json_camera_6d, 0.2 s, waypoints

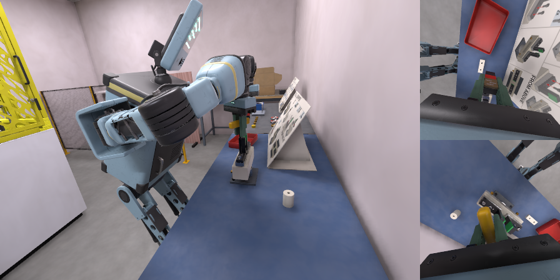R 105 -27 657, 10 93 36, -54 -25 80, 17. L 181 -140 915, 10 93 35, 94 2 -33, 24. Base. Camera 430, -10 -93 -35
{"right": {"position": [0.105, -0.027, 0.657], "rotation": [-0.835, 0.274, -0.477, -0.540, -0.249, 0.804], "gripper": 0.017}, "left": {"position": [0.181, -0.140, 0.915], "rotation": [0.318, -0.363, 0.876, 0.942, 0.020, -0.334], "gripper": 0.024}, "base": [0.000, 0.000, 0.000]}

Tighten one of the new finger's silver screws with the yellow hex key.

{"right": {"position": [0.106, -0.026, 0.657], "rotation": [-0.985, 0.144, -0.091, -0.136, -0.342, 0.930], "gripper": 0.000}, "left": {"position": [0.181, -0.140, 0.914], "rotation": [0.318, -0.354, 0.879, 0.943, 0.024, -0.332], "gripper": 0.000}, "base": [0.000, 0.000, 0.000]}
